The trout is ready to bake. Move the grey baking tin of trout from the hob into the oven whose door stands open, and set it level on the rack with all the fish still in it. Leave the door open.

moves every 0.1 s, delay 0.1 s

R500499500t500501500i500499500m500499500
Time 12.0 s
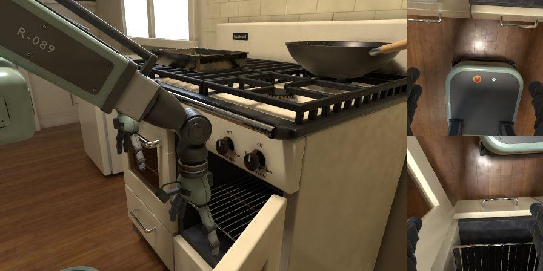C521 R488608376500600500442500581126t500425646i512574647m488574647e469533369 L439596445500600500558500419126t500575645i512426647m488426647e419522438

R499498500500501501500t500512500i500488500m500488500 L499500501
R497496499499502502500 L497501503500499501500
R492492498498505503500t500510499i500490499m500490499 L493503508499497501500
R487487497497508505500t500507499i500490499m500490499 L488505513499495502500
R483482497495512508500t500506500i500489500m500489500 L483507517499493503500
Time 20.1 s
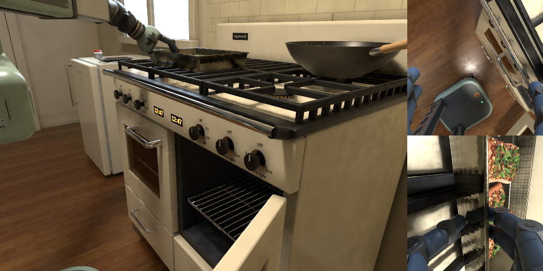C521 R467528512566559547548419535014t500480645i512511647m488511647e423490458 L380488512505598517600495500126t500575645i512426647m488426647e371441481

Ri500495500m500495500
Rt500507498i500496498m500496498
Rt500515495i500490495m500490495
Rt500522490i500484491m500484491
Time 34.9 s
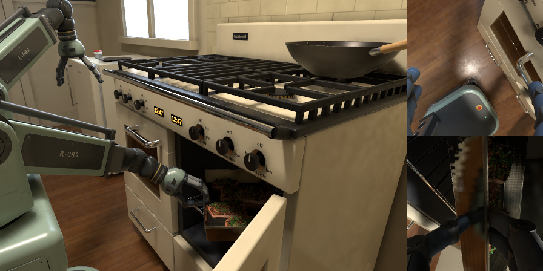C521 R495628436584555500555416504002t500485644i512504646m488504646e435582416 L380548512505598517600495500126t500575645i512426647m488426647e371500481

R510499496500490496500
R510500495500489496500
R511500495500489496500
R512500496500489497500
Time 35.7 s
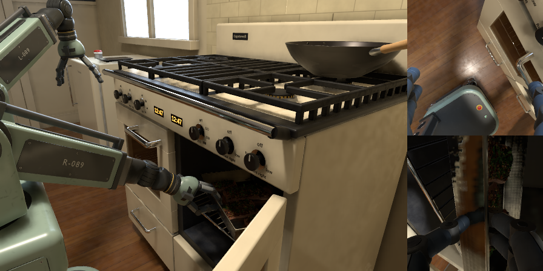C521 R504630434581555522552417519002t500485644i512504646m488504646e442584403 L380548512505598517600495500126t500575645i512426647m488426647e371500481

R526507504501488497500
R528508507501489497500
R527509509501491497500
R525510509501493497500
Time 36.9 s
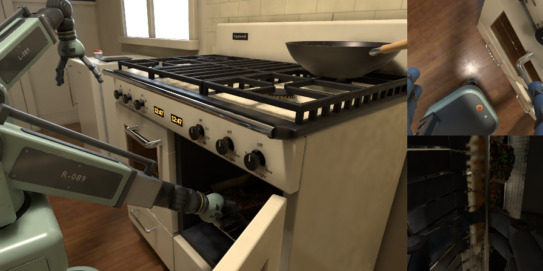C521 R520645438574554541546416528002t500485644i512505646m488505646e461597399 L380548512505598517600495500126t500575645i512426647m488426647e371500481

Ri500476484m500477484
hold
hold
R501501502502501500500t500508498i500487493m500487493
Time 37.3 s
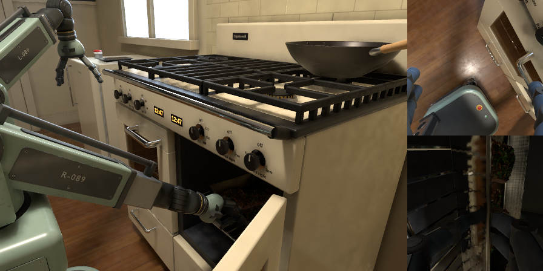C521 R520645438574553541546415528002t500486644i512506646m488505646e460598399 L380548512505598517600495500126t500575645i512426647m488426647e371500481

Rt500499500i500499500m500499500
R501500502t500497500i500502500m500502500
R501499502501500499500t500495501i500503500m500503500
Rt500487501i500515499m500515499
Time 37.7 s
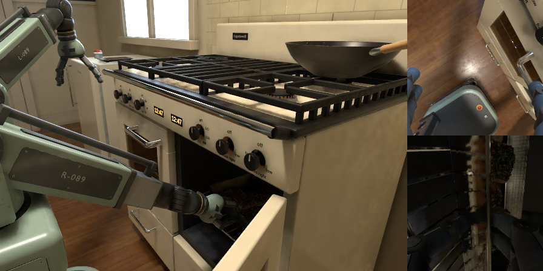C521 R520645438574553541547415526006t500485643i512508647m488508647e461598399 L380548512505598517600495500126t500575645i512426647m488426647e371500481

R501497501t500472501i500527499m500529499
R501494501t500469500i500523500m500523500
R500491500t500482501i500518500m500518500
R499490499t500485501m500508500
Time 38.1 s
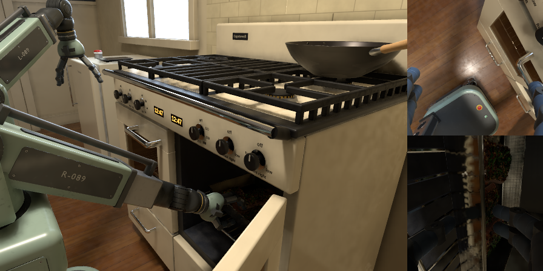C521 R521644439574553542546415526044t500468644i512529646m488530647e461597399 L380548512505598517600495500126t500575645i512426647m488426647e371500481

R499488499t500487501
R498485497500501500500t500489500
R497485495499502499500t500493500
R497487491499503499500t500506500
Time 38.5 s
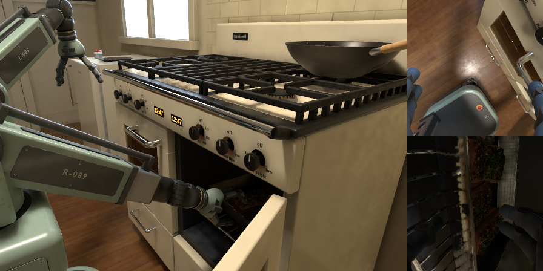C521 R520639438574553541546415526069t500452645i512537646m488537647e460593399 L380548512505598517600495500126t500575645i512426647m488426647e371500481

R498489486499504499500t500509500
R501491477498507498500t500509500
R504492468497511497500
R507492458496515496500
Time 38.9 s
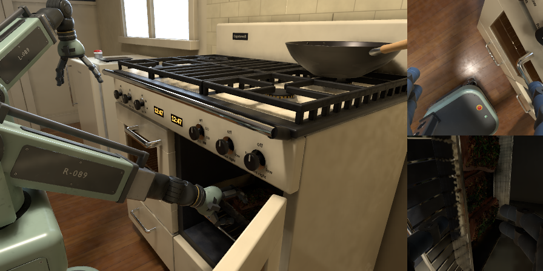C521 R520635432578552535546415525061t500459645i512538646m488538647e457590397 L380548512505598517600495500126t500575645i512426647m488426647e371500481

R509492451495518496500
R508495446495520497500
R505499443495521499500
R500503442494522500500
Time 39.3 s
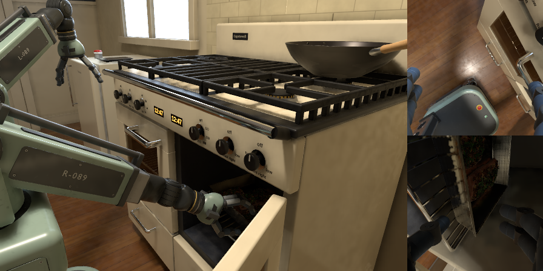C521 R523633414585550514547414519060t500460645i512538646m488538647e455588392 L380548512505598517600495500126t500575645i512426647m488426647e371500481

R496506444494522501500
R493507451495520501500
R492507458496517502500
R493505469497512502500
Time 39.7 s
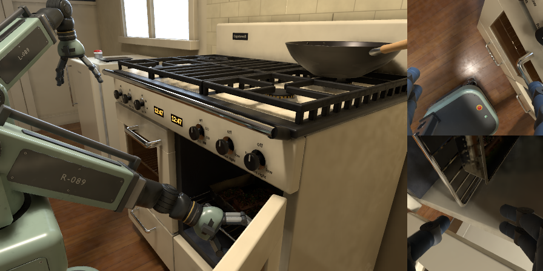C521 R521635393585551489552415511060t500460645i512538646m488538647e454589388 L380548512505598517600495500126t500575645i512426647m488426647e371500481

R495503480498508501500
R497501490
R499500497499502500500
hold
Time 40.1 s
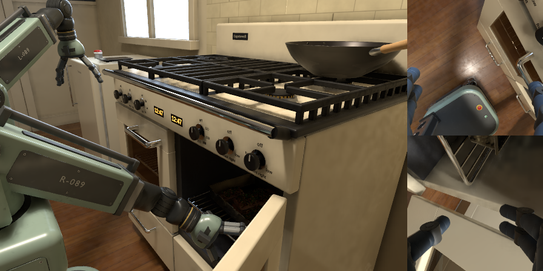C521 R519636386583552480554416508060t500460645i512538646m488538647e453590386 L380548512505598517600495500126t500575645i512426647m488426647e371500481

hold
hold
hold
hold
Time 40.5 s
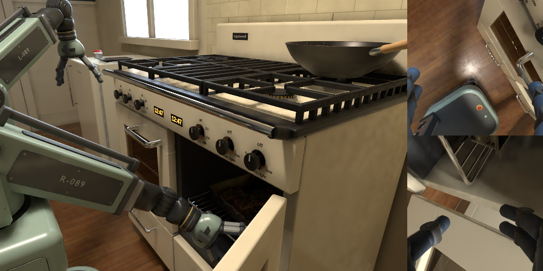C521 R519636386583552479554416509060t500460645i512538646m488538647e453590386 L380548512505598517600495500126t500575645i512426647m488426647e371500481

R500500500
hold
hold
hold
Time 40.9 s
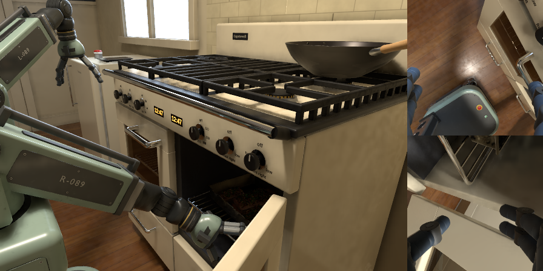C521 R519636386583552479554416509060t500460645i512538646m488538647e453590386 L380548512505598517600495500126t500575645i512426647m488426647e371500481

done
